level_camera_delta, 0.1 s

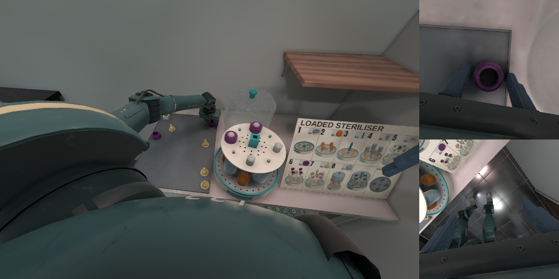R 394 238 97, 0 100 0, 80 0 -59, 110. L 11 566 636, 10 94 32, 96 0 -29, 61. Base. Head 36 49. Camera 595, 0 75 66, 100 0 0

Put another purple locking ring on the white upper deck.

R500500500
